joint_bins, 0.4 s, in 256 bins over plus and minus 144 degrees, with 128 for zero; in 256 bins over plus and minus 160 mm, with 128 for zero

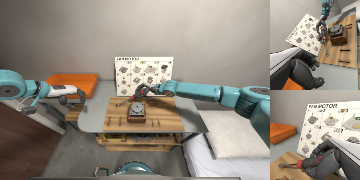R joints 79 36 -98 92 59 -19 75, 540 -23 106, -13 66 -74, 98 20 0, 28, tips 15 23 125, 24 66 126, 7 67 125. L joints 119 86 -118 130 85 -48 5, 398 286 202, -1 -1 -100, -76 64 0, 31, tips 15 -24 124, 24 -70 125, 6 -70 125. Torso joints 320. Base. Head 0 47. Camera 143 0 575, 68 0 -73, 0 -100 0

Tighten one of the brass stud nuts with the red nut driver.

130 126 132 132 125 121 134 36 129 128 128 128 128 128 128 128 128 128 128 128 128 128 128 128 81 128 128 128 128 128 128 128 128 128 128 128 128 128 128 128
